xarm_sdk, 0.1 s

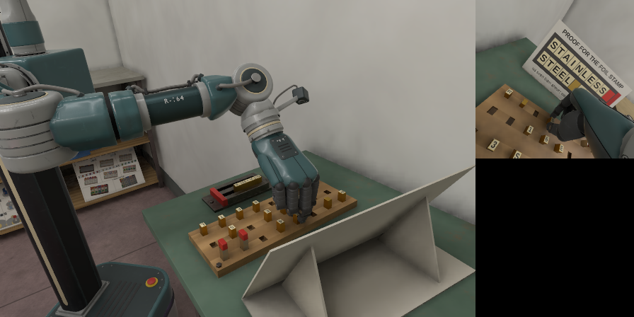R 709 -225 34, 1 0 -100, 70 -72 0, 0, tips 15 35 125, 16 57 126, 6 44 74, -10 41 66, -21 39 59. Camera 738 -672 353, -24 87 -43, 97 23 -9
arm.set_servo_cartesian([708.6, -224.9, 34.4, 179.8, -0.2, 44.3])
arm.set_gripper_position(2)
arm.move_thumb(14.9, 35.3, 125.0)
arm.move_index(15.9, 57.5, 126.2)
arm.move_middle(6.0, 43.5, 73.8)
arm.move_ring(-9.6, 40.6, 65.8)
arm.move_little(-21.4, 38.6, 59.1)

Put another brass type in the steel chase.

arm.set_servo_cartesian([708.7, -224.5, 39.4, 179.8, -0.2, 44.3])
arm.set_gripper_position(0)
arm.move_thumb(15.7, 42.3, 122.4)
arm.move_index(16.7, 52.1, 124.0)
arm.move_middle(6.0, 43.5, 70.9)
arm.move_ring(-9.6, 40.6, 63.3)
arm.move_little(-20.4, 39.6, 57.1)
